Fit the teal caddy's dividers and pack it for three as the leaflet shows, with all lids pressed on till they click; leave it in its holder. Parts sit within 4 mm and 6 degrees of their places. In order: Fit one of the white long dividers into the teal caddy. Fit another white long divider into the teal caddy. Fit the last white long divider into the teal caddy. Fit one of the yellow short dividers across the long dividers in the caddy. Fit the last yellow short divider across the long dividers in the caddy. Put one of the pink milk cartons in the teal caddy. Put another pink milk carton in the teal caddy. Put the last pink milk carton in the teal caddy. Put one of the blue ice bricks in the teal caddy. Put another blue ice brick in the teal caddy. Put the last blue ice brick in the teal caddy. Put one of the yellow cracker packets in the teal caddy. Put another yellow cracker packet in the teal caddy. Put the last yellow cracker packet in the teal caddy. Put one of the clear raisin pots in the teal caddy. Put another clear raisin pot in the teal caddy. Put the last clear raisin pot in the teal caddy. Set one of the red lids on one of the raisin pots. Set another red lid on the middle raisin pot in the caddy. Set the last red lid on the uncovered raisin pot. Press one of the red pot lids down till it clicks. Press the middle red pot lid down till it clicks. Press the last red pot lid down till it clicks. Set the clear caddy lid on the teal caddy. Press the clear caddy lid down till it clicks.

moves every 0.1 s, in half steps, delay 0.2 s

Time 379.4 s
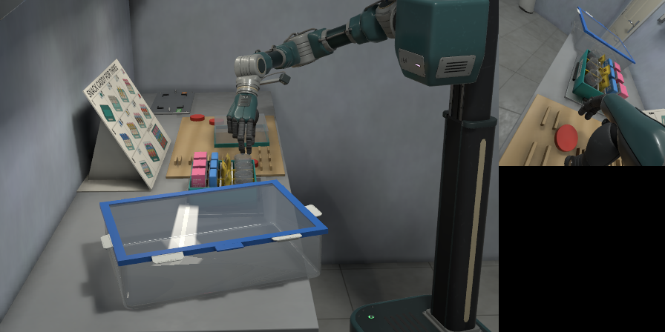C520 R498647703500600499480499402070t514504624i524589625m506589625r490540566l478539559e541598798

hold
hold
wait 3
R502498497
hold
hold
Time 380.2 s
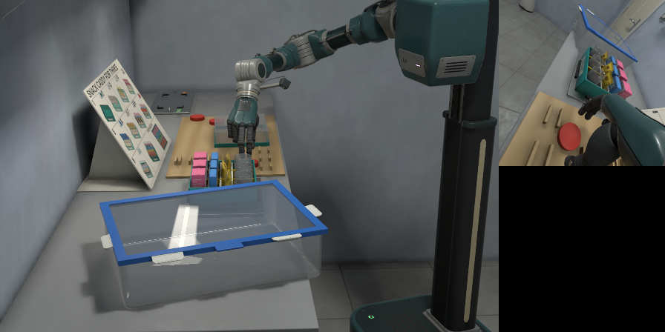C520 R498649704500600500480500402070t514504624i524589625m506589625r490540566l478539559e541599798

hold
R503514500t501505500i500495500m500495500
R503528500
R504532498t500505500i500495500m500495500
R501528498t500505500i500495500m500495500
R503522500t500504500i500495500m500495500
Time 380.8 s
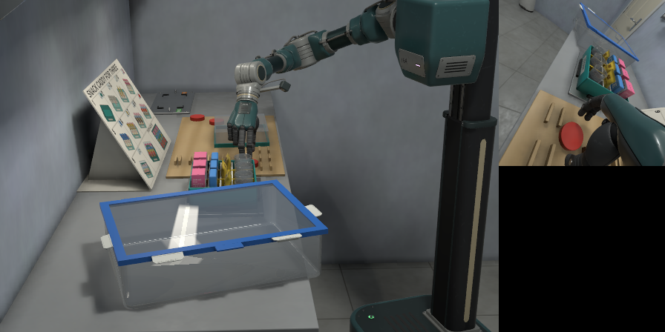C520 R498653703500600500480500402061t515508624i524584625m506585625r490540566l478539559e542601797

R503514500t500504500i500495500m500495500
R504506498t500504500i500495500m500495500
Rt500504500i500495500m500495500
Rt500504500i500495500m500495500
R501500498t500499500i500498500m500498500
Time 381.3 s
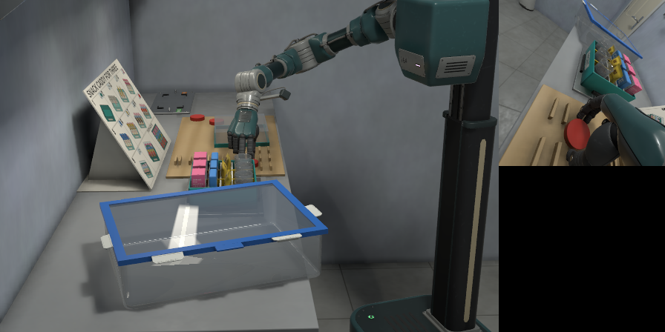C520 R498657703500600500480500402049t515514624i524577625m506578625r490540566l478539559e542602797

Rt500504500i499499500r500500499
Rt500510499i499497500m500497499r500500498l501500498
Rt501514498i499496499m500496498r500500497
Rt501512498r500500497l501501497
Rt501512499i499493499m500493499r500500497
Rr500500497l500500498
R503486500t501517497i499490498m500491498r500500497l500500498
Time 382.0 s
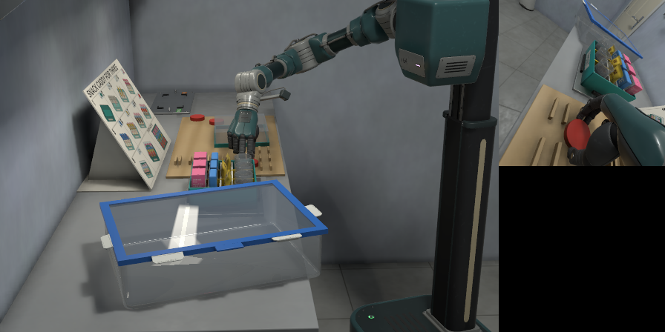C520 R498657703500600500480500402045t515516624i524576625m506576625r490540563l479540557e542602797

R503462500t501519496i499490498m500491497r500500497l500500498
R501436488502502501500t501521496i499489498m500490497r500500497l500501498e486472499
R500418470502504504500r500501497l500501498
R501418446503508510500l500501498
R501436421503514512500l500501498
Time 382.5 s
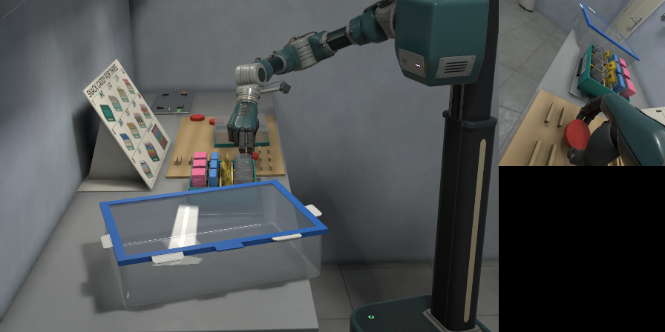C520 R498650703500600500479500402044t515516624i524574625m507574625r491540559l479540554e541600797

R500454406506518515500m499491498r499501499
R501466398505518516500
R501470398505518516500
R501470398506518519500r500502499
R502480414505516516500
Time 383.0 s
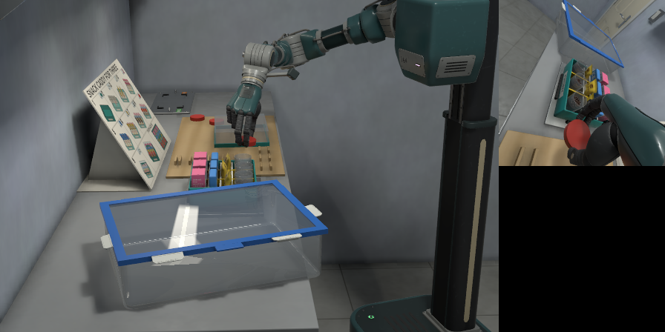C520 R497634680488599505466501406044t515516624i524574625m506574625r490541557l478542551e529597776

R503498442503510510500
R501508471501506506500
R502508487
R503504492
hold
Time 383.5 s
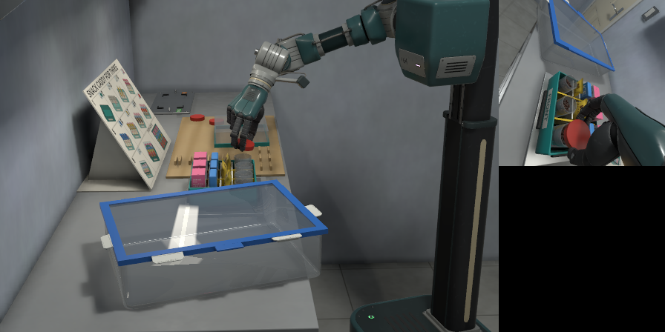C520 R496632664480597511456501410044t515516624i524574625m506574625r490543556l478542551e527597762

hold
hold
R503508500500498503500e499496502
R503518500502498504500
R503520500
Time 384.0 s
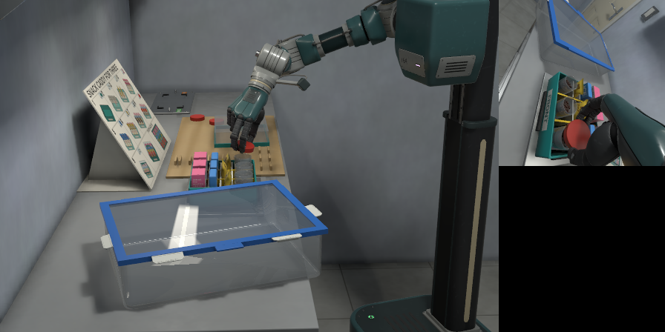C520 R496633663479597510456500410044t515516624i524574625m506574625r490543556l478542551e527597761

R502518497
R501512498
R500510500
R499506502500500497500
R496504502496500492500
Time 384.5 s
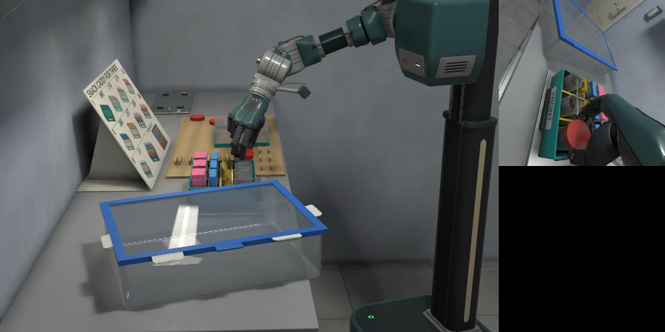C520 R495638663478597511457500410044t515516624i524574625m506574625r490543556l478542551e527599761

R495502504492500484500
R495502504489500477500
R496502502489500474500
R497502500489500477500
R500502500494500485500
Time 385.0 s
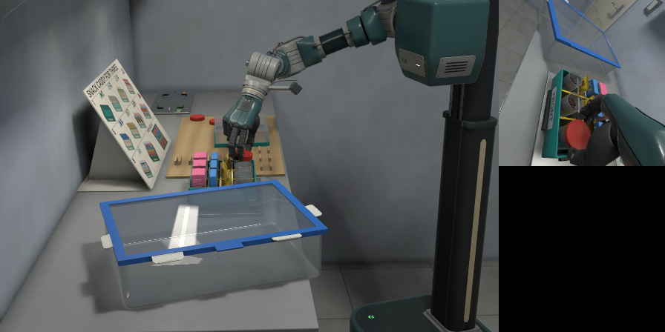C520 R494639664493600504457500410044t515516624i524574625m506574625r490543556l478542551e528600763

R501500498496500495500
hold
hold
hold
hold
R503500500
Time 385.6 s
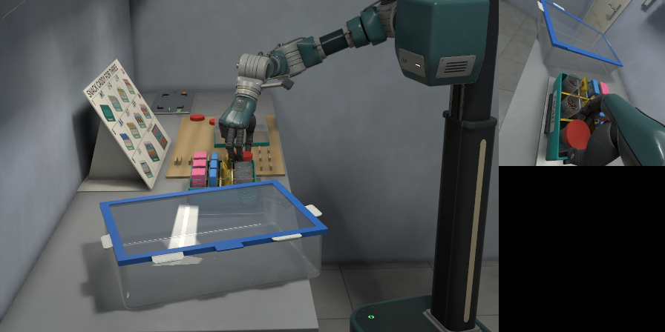C520 R494639664500600500457500410044t515516624i524574625m506574625r490543556l478542551e528601764

R503502500
hold
R503500500
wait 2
Rt500510499i500495499m500495499
Rt500499500i500499500m500499500
Ri500501500m500501500
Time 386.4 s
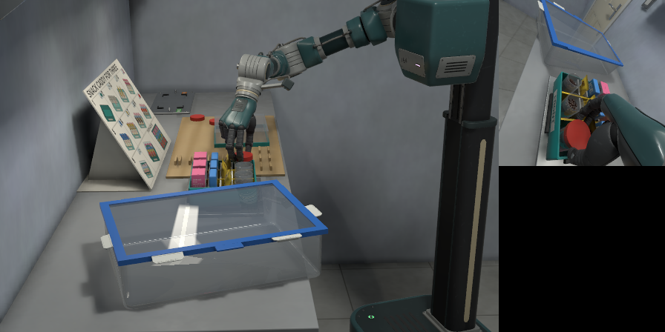C520 R494640664500600500457500410044t515516624i524574625m506574625r490543556l478542551e528601764

Rt500499500i500502500m500502500
Rt500499500i500503500m500503500
Rt500498500i500503500m500503500
Rt500498500
Rt500499500i500502500m500502500r500499502l500500502
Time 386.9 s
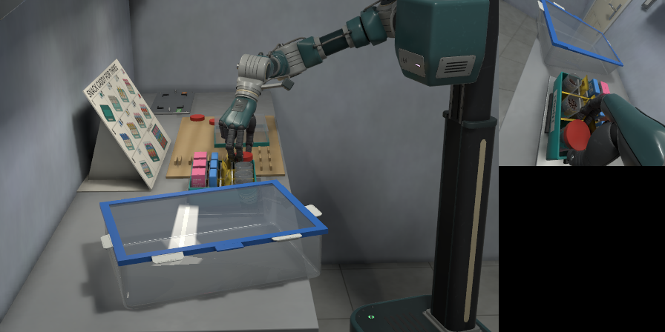C520 R494640664500600500457500410049t514513624i524577625m506577625r490543556l478542551e528601764

R503500500t500501500r500498506l501498505
R503500502i500501500r500499504l500499503
R503494502r500499503l501498505
R503486500r500498504l500499504
R504480498i500501500
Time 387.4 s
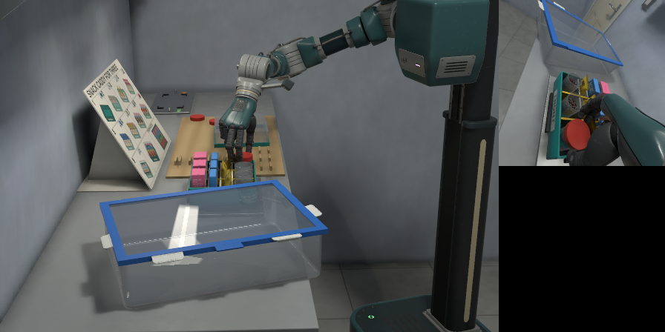C520 R494640665500600500457500410052t514513624i524579625m506580625r490541560l478540555e528601764

R504476498
R503478500r500500502l501500501
hold
Rr500501501
Rr500501501
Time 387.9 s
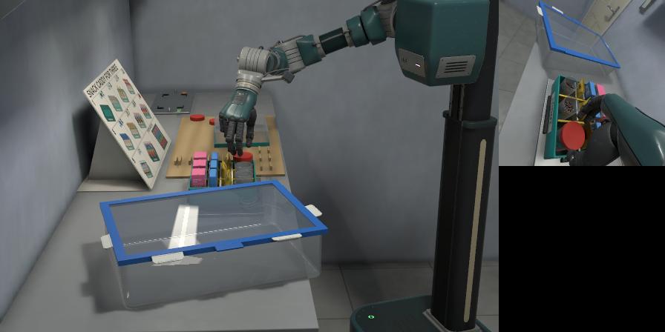C520 R495635665499600500457500410052t515513624i524580625m506580625r490539565l479539559e528599764

hold
R501486498t500495500i500505500m500506500
R501460498t500491500i500509500m500509500
R498440519500504500500
R495440551502512501500
R488458583500518500500
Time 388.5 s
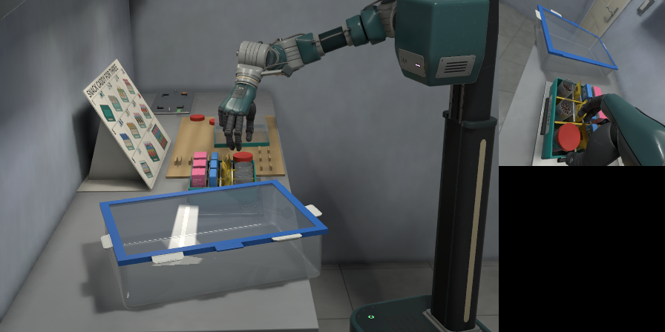C520 R494628666500600500456500410067t514506625i524588625m506587625r490540566l479539559e527596765

R483486600500522500500e518488583
R483506607501524498500e526492589
R483512607501526498500
R483512607500526500500
R482512608500524500500
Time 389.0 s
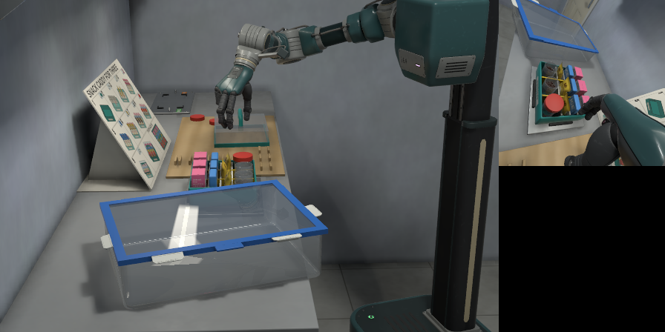C520 R490624689500600500441500419070t514504624i524589625m506589625r490540566l479539559e530593782

R482512608500524500500
R482512608501526498500
R483510607503526500500
R483512607502526501500
R482512608500524500500e552472561
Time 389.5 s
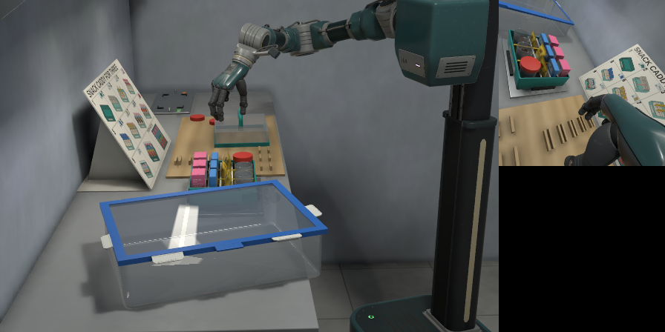C520 R485627721500600501422500437070t514504624i524589625m506589625r490540566l479539559e545590807

R483512610500524500500e553468557
R483510610500526500500e550468550
R483512607500526500500
R482512608500524500500
R483510610502524501500
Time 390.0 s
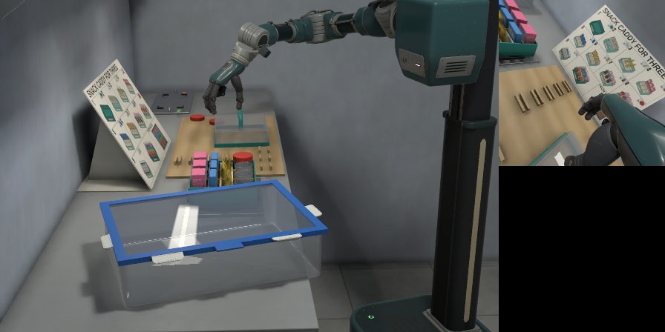C520 R480630748500600500411500455070t514504624i524589625m506589625r490540566l479539559e556584819

R485510608502526501500
R485510608500526500500
R483510610500526500500
R483512610502526501500
R485510608502524501500
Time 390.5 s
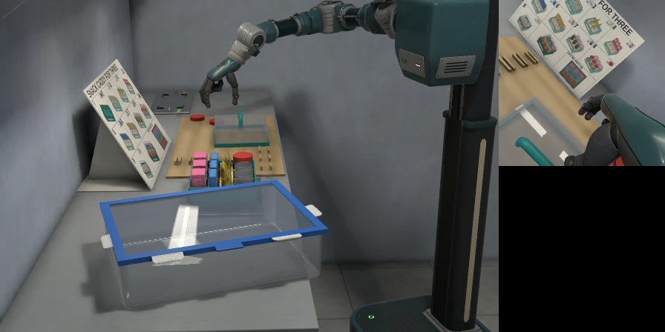C520 R476633777500600500403500477070t514504624i524589625m506589625r490540566l479539559e567577827

R485510608500524500500
R485524601500524500500
R487548588502520501500
R493558560502514501500
R500554527
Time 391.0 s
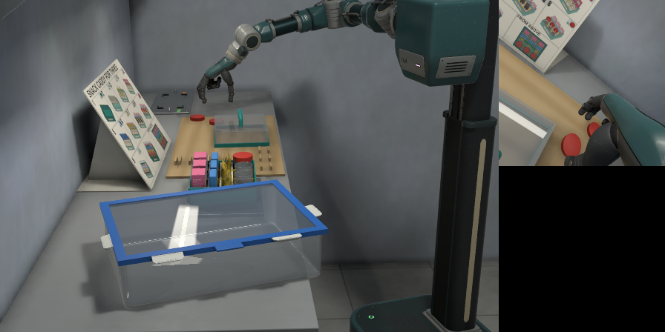C520 R471640808500600500400500500070t514504624i524589625m506589625r490540566l479539559e573573830

R501538506
R501520498
R502508497
hold
hold
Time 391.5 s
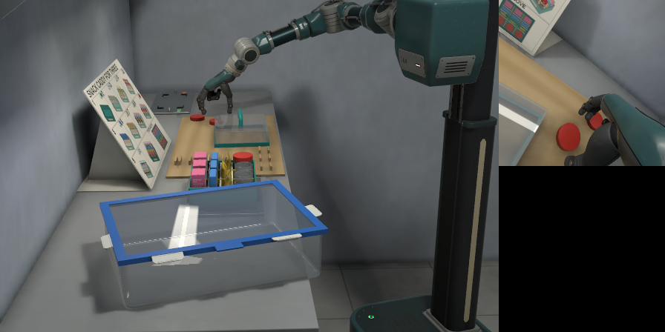C520 R470649812500600501400500503070t514504624i524589625m506589625r490540566l479539559e571576830

hold
hold
hold
R502496497
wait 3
R504512498t501505500i500494500m500495500
R505524496500502500500
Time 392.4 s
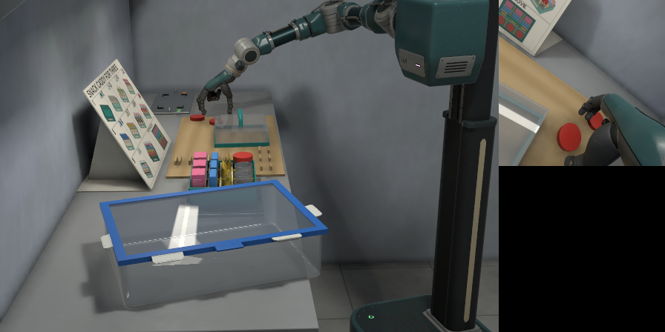C520 R470649811500600501400500503070t514504624i524589625m506589625r490540566l479539559e571576830

R505532496i500494500m500495500
R501528498500500500500t500504500i500495500m500495500
R501520498t500504500i500495500m501495500
R504512498t500504500i500495500m501495500
R504504498t500504500i500495500m500495500
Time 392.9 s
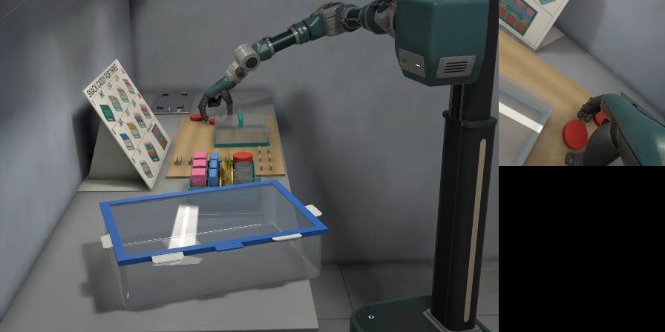C520 R470656811500600501400500503057t515510624i524581625m506582625r490540566l479539559e570579829

Rt500504500i500495500m500495500
Rt500504500i500495500m500495500
Rt500499500i500495500m500495500
Rt500503500i499500500m500499500
Rt500509499i499499500m500498499r500500498l500500499
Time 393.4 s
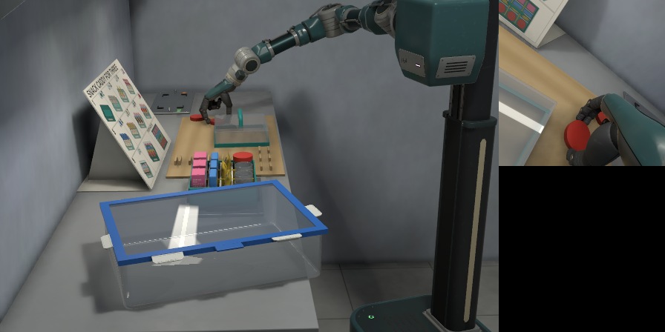C520 R470657811500600501400500503047t515514625i524575625m507576626r490540566l479539559e570579828

Rt501514498i499498499m500497498r500500497l500500497
Ri500495499m500496498
R501494498t501513498i500494499m500493498r500500497
R502470497t501516498i499491499m499491498r500500497l501501498
R504442495t500517498m499490498l501501498
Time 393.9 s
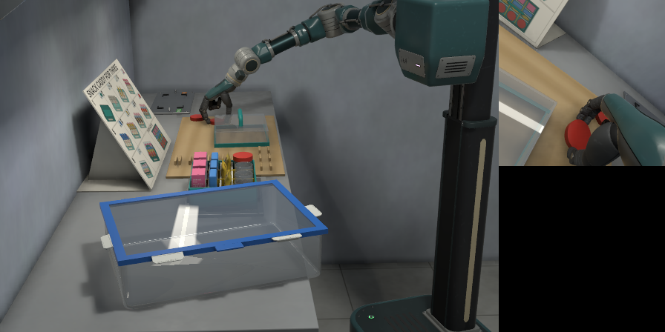C520 R470657811500600501400500503045t516516624i524575625m507576625r490540563l479539557e570579828

R507416480502496501500t501519497i499490499m500489498r500500497l501501498
R508406459502492501500l500500498
R512420430502488501500r500500497l500500498
R518446406504482501500i499491498l500500498
R520472393504478501500
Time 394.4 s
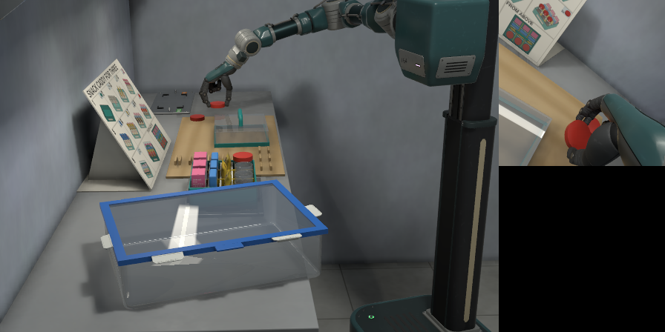C520 R471637803499600502400499498043t515516624i524574626m507575625r491540559l479540553e573573830

R519486387503478502500r499501499l500501498e478514489
R520496385503478502500e474520485
R520496385503478502500e467524481
R521496384503476502500r500501499e464526478
R521494384503476502500e460530473
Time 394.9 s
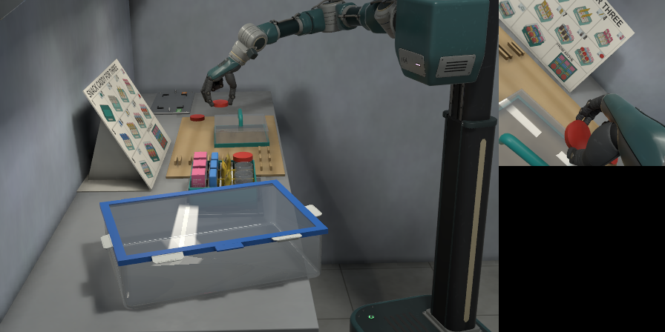C520 R476634774496600505402498478043t515516624i524573625m507575625r490541557l478541551e567577827

R521496384503476502500
R520496385503478502500m499490497r500502499
R520494385505478504500
R522494387505478504500
R523496385503476502500
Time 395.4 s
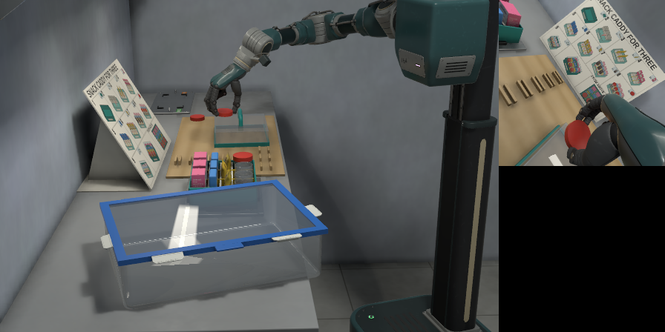C520 R480633747493600507408497460043t515516624i524573625m506575625r490542556l478541551e557585820

R522496387503476502500
R522494387505478504500e448522432
R523494388505478504500
R522494387503478502500
R523496388503476502500
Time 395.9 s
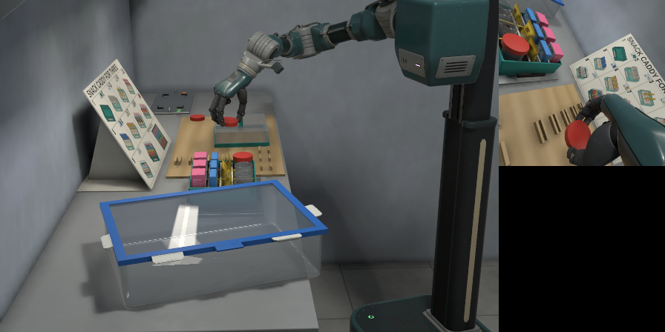C520 R485632714488599510420497440043t515516624i524573625m506575625r490543556l478541551e541594800

R525494386503476502500
R525494386505478504500
R525494386505478504500e465502409
R523496388503478502500e470494410
R523494388503478502500e476496408
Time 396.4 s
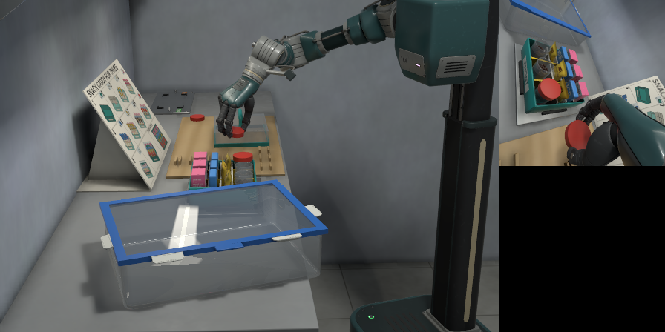C520 R490631687485598511433498426043t515516624i524573625m506575625r490543556l478541551e532598781

R523494388502476504500
R522494387504476505500
R521496394505480504500
R518506419503484502500
R513514452499490502500
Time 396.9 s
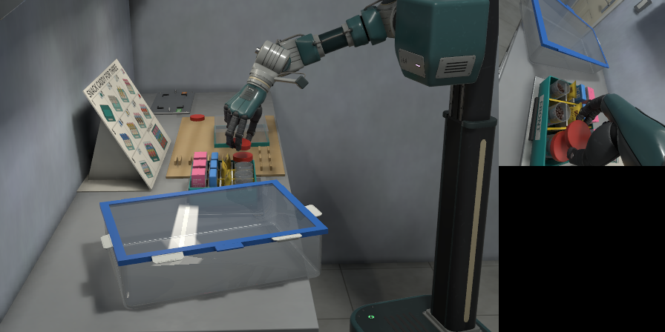C520 R495630657480597511450500413043t515516624i524573625m506575625r490543556l478541551e526597756

R507514478499496502500
R504508491t500519496
hold
hold
hold
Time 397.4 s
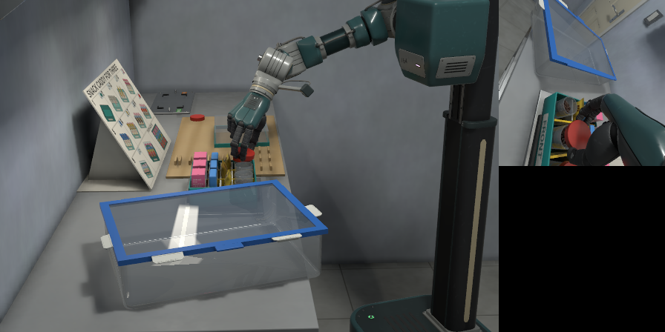C520 R496633647479597511455500411043t515516624i524573625m506575625r490543556l478541551e526597745

hold
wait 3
R505512496500500503500
R508522496501500506500
R508522496
R504516498
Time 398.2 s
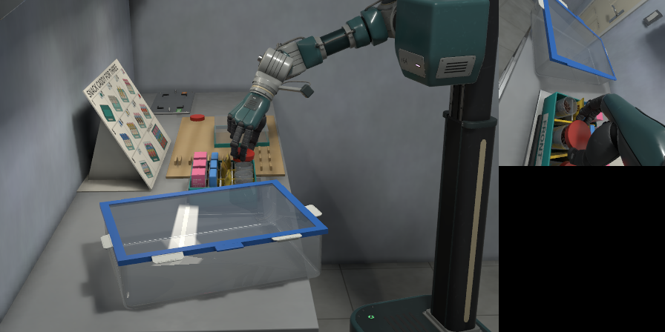C520 R496634647478597511455500411043t515516624i524573625m506575625r490543556l478541551e526598745

R501514498
R500510500
R499506502498500499500
R496504502495500494500
R493502502492500484500
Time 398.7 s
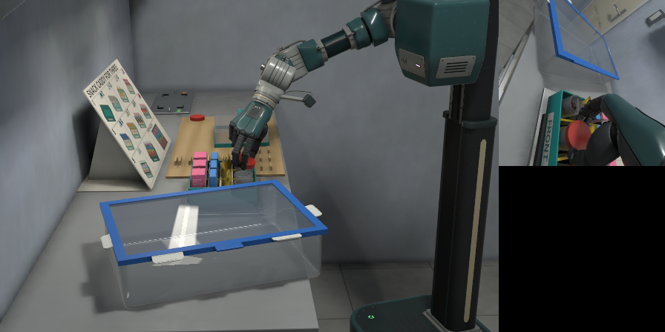C520 R497638647477597511455499411043t515516624i524573625m506575625r490543556l478541551e527600745

R495502504489500477500
R496502502488500476500e500500510
R499502502489500477500
R500500500494500485500
hold
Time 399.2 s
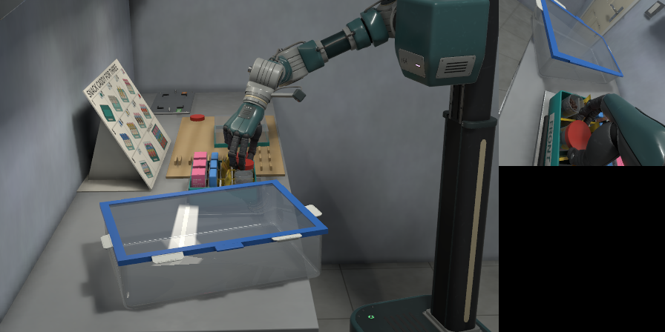C520 R496639648491600504455499411043t515516624i524573625m506575625r490543556l478541551e528601748

Rt502521496i499490498m500489497
hold
Rt502520496l500501500
Rt501515498i499494499m500493498r500499502l500500501
Rt500505500i499502500m500500499r500499504l501499503
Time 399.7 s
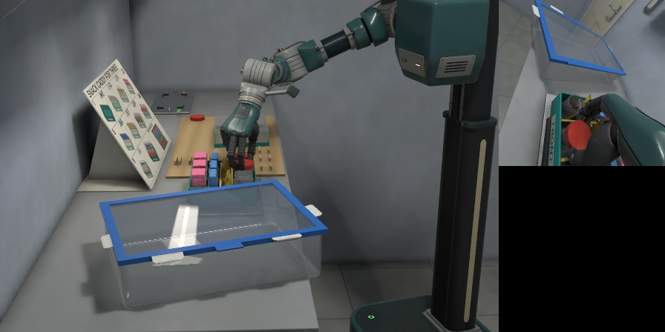C520 R496640648497600501455499411043t515516624i524573625m506575625r490543556l478542551e528601748

Rt500498500i500507500m500505500r500498508l501498507
Rt500497500i500507500m500506500r500499505l500498505
Ri500506500
Ri500502500r500500502l500500502
hold
Ri500499500m500499500r500500502
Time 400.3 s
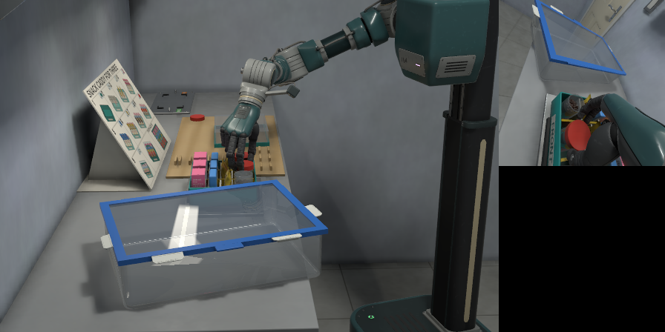C520 R496640648497600501455499411052t515513624i524580625m506580625r490541563l478539557e528601748

R503500500r500500502l500500501
R503498502r500499501
R503492502t500501500r500499501
R504484501l501500501
R503478500
